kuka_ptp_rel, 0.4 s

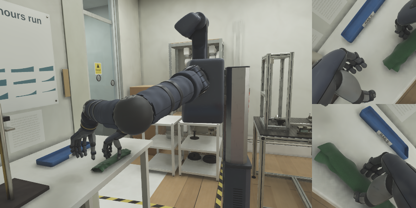R joints 58 2 -87 94 21 -93 87, 470 108 27, 0 0 -100, 100 1 0, 42, tips 15 18 125, 21 75 125, 4 75 125, -13 75 122, -27 77 109. L joints 58 71 -69 117 65 -55 22, 490 277 105, -6 3 -100, -90 43 6, 54, tips 15 -12 125, 21 -81 125, 4 -81 125, -13 -82 122, -28 -84 109. Torso joints 787. Base. Camera 1 976 421, 26 -95 -14, -97 -26 -4

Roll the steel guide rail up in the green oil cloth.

R: PTP_REL {A1 -0.03, A2 -0.01, A3 -1.25, A4 -0.89, A5 -0.08, A6 1.27, A7 0.86}
R: GRIP(26.5)
R: SET_thumb({thumb_x 0.2, thumb_y 5.2, thumb_z 0.0})
R: SET_index({index_x 0.0, index_y -5.8, index_z 0.0})
R: SET_middle({middle_x 0.0, middle_y -6.0, middle_z 0.0})
R: SET_ring({ring_x 0.0, ring_y -6.1, ring_z 0.0})
R: SET_little({little_x -0.1, little_y -6.1, little_z 0.0})
L: GRIP(53.8)
